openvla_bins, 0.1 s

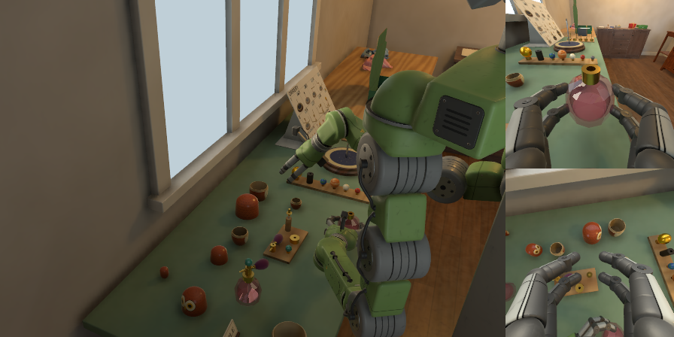R 118 11 1391, -49 53 69, 56 -41 72, 27, tips 18 -21 147, 18 22 146, -18 21 147, -18 -21 147. L 307 189 1426, 40 -18 90, 91 23 -35, 60, tips 19 38 146, 18 -38 146, -18 -38 146, -18 39 146. Base. Camera 1766, 2 -86 -51

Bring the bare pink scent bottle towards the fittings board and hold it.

128 128 128 128 128 128 54 128 128 128 128 128 128 128 128 128 128 128 128 128 136 133 128 128 128 91 128 128 128 128 128 128 128 128 128 128 128 128 128 128 128
